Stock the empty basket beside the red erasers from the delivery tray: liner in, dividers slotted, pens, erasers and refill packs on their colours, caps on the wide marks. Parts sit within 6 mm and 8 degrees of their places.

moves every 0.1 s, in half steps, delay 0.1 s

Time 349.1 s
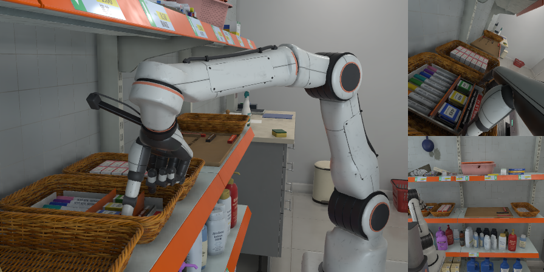C511 R465578450478597505518499598099t521484675i521648676m509562605r486557594l470555584e567512467

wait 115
R502480501504500500500
R503462499509500499500
R503456499516500497500
R502462505520500497500
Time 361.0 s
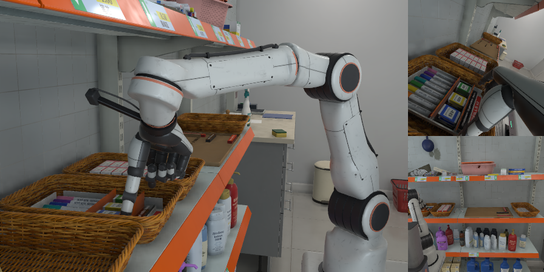C511 R465574450478597508518496598099t521484675i521648676m509562605r486557594l470555584e566512466

R513472533518502498500
R526478567512502502500
R536480597508502507500
R540484605505504510500
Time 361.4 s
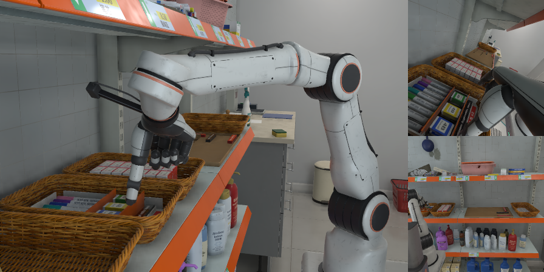C511 R467567458478596520519484597099t521484675i521648676m509562605r486557594l470555584e568511467

R538486608503504510500
R539488607502504507500
R540490609502504507500
R538490608502504507500
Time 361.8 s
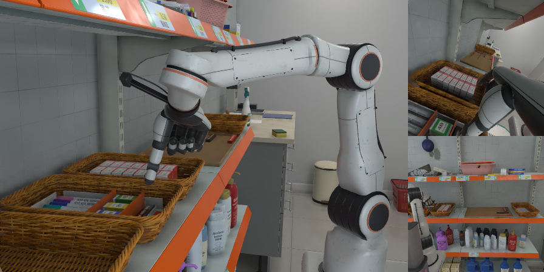C511 R474564480472594521521484596099t521484675i521648676m509562605r486557594l470555584e584506478

R538492608502504507500
R538494610502504507500
R538496610
R538498610503504503500
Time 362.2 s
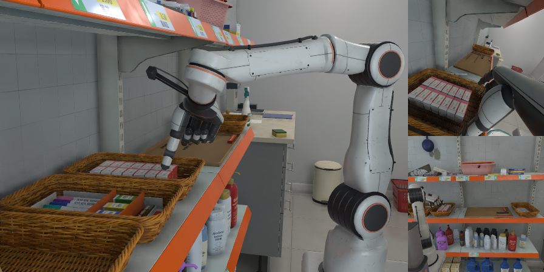C511 R481563503467592521524486596099t521484675i521648676m509562605r486557594l470555584e599505485

R536498608503504503500
R536498608501504503500
R536500610
R536500610501504503500
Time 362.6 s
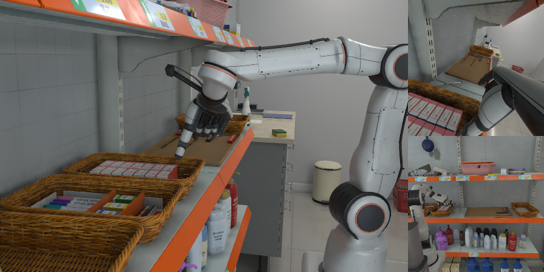C511 R489563526465591521525487596099t521484675i521648676m509562605r486557594l470555584e611506484

R536502610500504500500
R534502607500504500500
R534506609501504498500
R534506607501504498500
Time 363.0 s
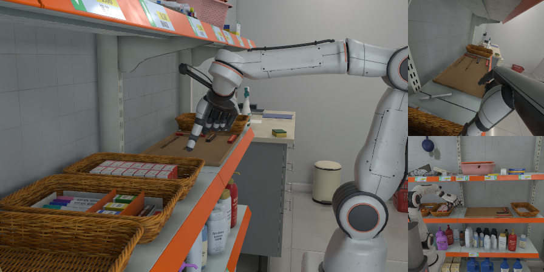C511 R495564550465592519526490596099t521484675i521648676m509562605r486557594l470555584e614507479

R534508609501502496500
R533508611500502496500
R532510608500504496500
R532512608500504496500
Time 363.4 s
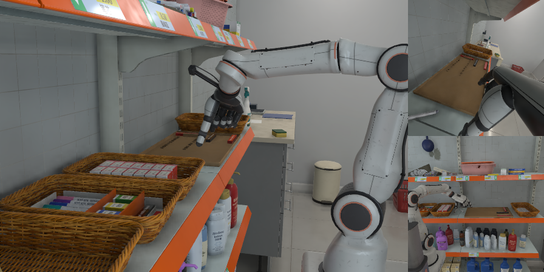C511 R502566573468593517527491596099t521484675i521648676m509562605r486557594l470555584e608506476

R532512608498502495500
R532510608498500493500
R534510609498502493500
R532512608498502495500
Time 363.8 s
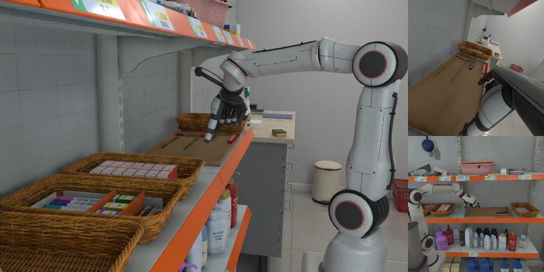C511 R509568596472595514527494596099t521484675i521648676m509562605r486557594l470555584e598505482

R532512608498500495500
R532512608498500495500
R533512606498500495500
R534514609497500497500
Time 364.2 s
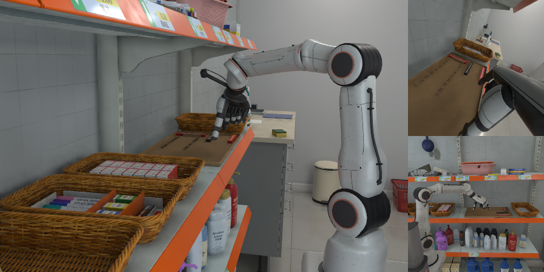C511 R516571619476597510526497597099t521484675i521648676m509562605r486557594l470555584e588506495

R534514609497500497500
R533514606499500497500
R534516607501498498500
R535516605503498499500
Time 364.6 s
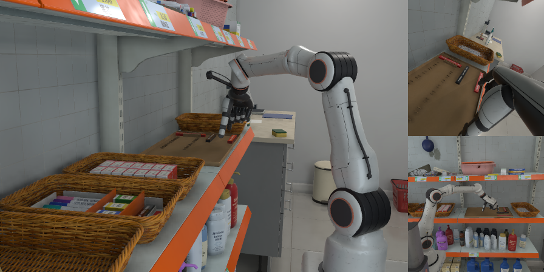C511 R523575642479598505525500597099t521484675i521648676m509562605r486557594l470555584e581511513

R535518601503498499500
R530518590
R524514573504500500500
R517510551504500500500
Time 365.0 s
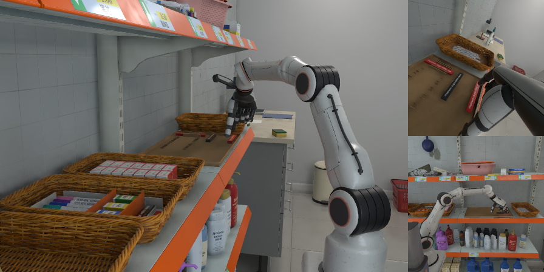C511 R530579664480598504523501597099t521484675i521648676m509562605r486557594l470555584e577521531

R510504530
R506502517
R503500508
R502500501502500501500
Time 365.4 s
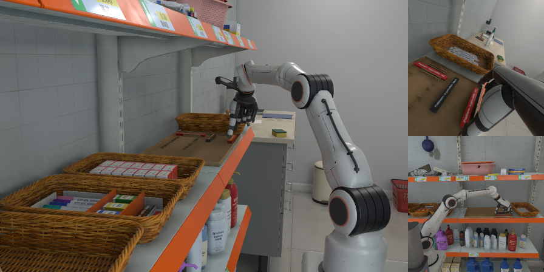C511 R532581672480598505523500597100t521484675i521648676m509562605r486557594l470555584e577526538

hold
hold
hold
hold
hold
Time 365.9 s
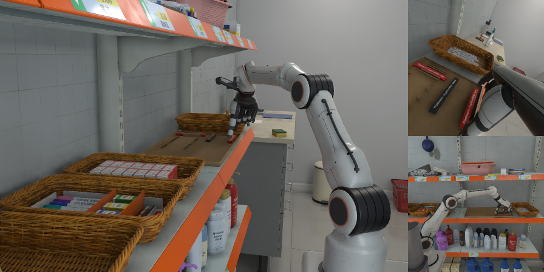C511 R532581673480598506523499597100t521484675i521648676m509562605r486557594l470555584e577526538

hold
R500498496
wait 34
R501502496
R501506496
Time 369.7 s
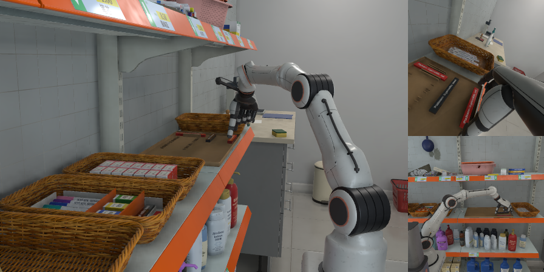C511 R532581672480598506523499597100t521484675i521648676m509562605r486557594l470555584e577525537

R501508496
R501508496
R501510496
R501510498
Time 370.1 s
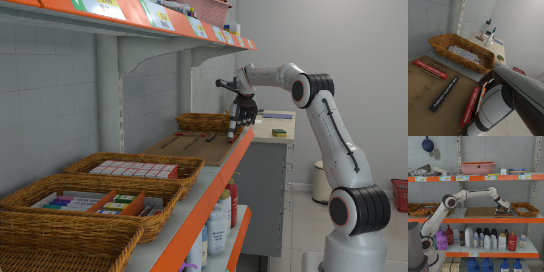C511 R532583672480598506523499597100t521484675i521648676m509562605r486557594l470555584e577525537

R501508498
R500508496
R500508496
R500508496
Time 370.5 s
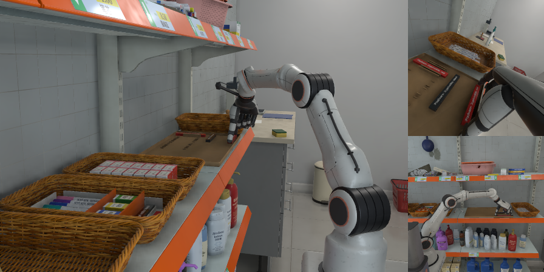C511 R532586672480598506523499597100t521484675i521648676m509562605r486557594l470555584e577525537

hold
hold
hold
Rt500508501i500489502
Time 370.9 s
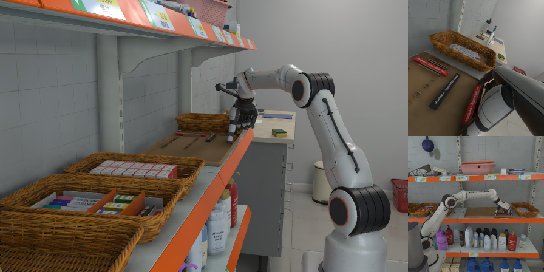C511 R532587672480598506523499597100t521484675i521648676m509562605r486557594l470555584e577525536

Rt500510501i500488502
R501498498500498500500t500509501i500490502
Rt500506502i500495502
Rt500509503i500491503m500500496r500501496l500501497
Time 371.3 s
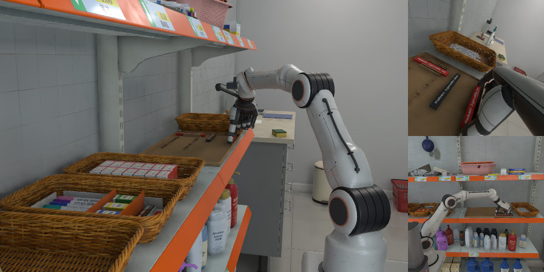C511 R532587672480598505522499598092t521489675i521642677m509562605r486557594l470555584e577525537

Rr500500496l501500496
Rm500500495r500500496l501501496
Rm500500495r500500496l501501496
hold
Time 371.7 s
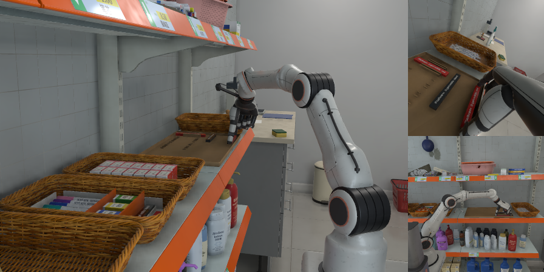C511 R532587672480598506522499598091t521489676i521641678m509562600r486557589l470556580e577525536

Rm500500496r500501496l500501497
Rm500500496r500501496l500501497
R501496496
R500478494m500501497r499501497l500501498
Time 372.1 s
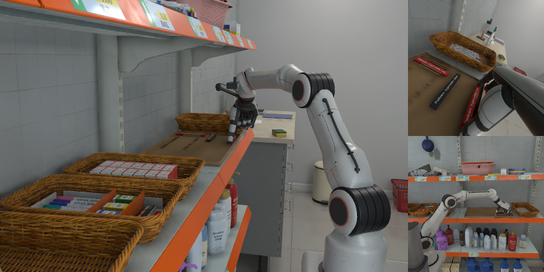C511 R532587672480598506522499598091t521489676i521641678m509562594r486558584l470558576e577525536

R497462484
R488456453r500502498
R478464421498500499500
R471468401
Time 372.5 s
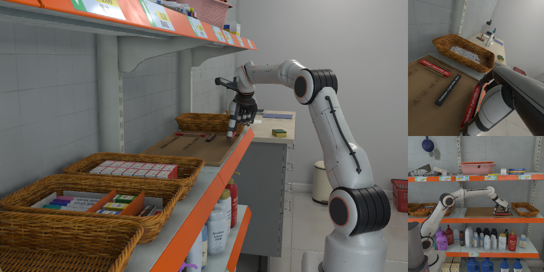C511 R530580665480598505522499598092t521489676i521641678m509563592r486560582l469559574e578522533

R469474394498498499500
R470478393
R471480391497498501500
R471482391499498502500
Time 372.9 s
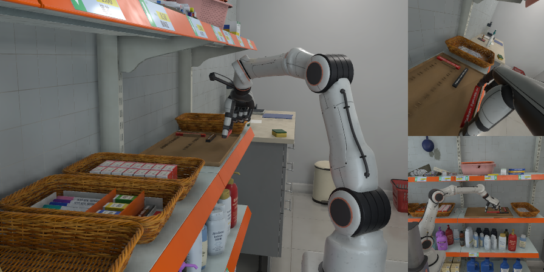C511 R524575643479598506521499598092t521489676i521641678m509563592r486560581l469559574e581512515

R471484389501496503500
R471484389500496504500
R473486391499498504500
R471488389500496504500
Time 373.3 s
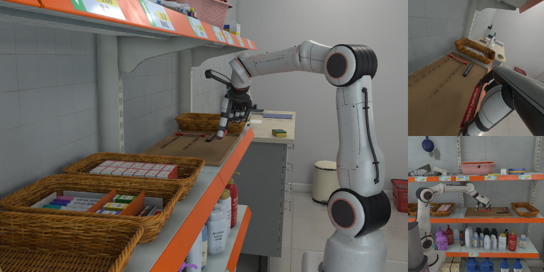C511 R518571619476597508520497598092t521489676i521641678m509563592r486560581l469559574e587506496

R470488388500496504500
R471488389500496504500
R473490391500496504500
R473488391500496504500
